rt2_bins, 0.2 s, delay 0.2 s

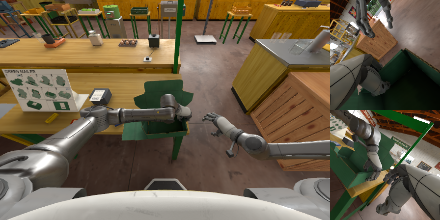R 442 -248 914, 41 20 -89, 80 39 46, 71, tips 11 7 134, 25 94 135, 6 94 135, -11 95 131. L 537 -123 835, 18 1 -98, -7 100 -1, 3, tips 17 -40 133, 23 -59 134, 7 -59 134, -11 -60 130. Base. Head 0 52. Camera 126 -1 1463, 62 0 -78, 0 -100 0

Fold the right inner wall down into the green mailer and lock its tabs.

0 128 128 128 128 128 128 80 128 128 128 128 128 128 128 128 128 128 128 128 128 128 133 128 128 128 255 128 128 127 128 128 128 128 128 128 128 128 128 128 128 128 128 128
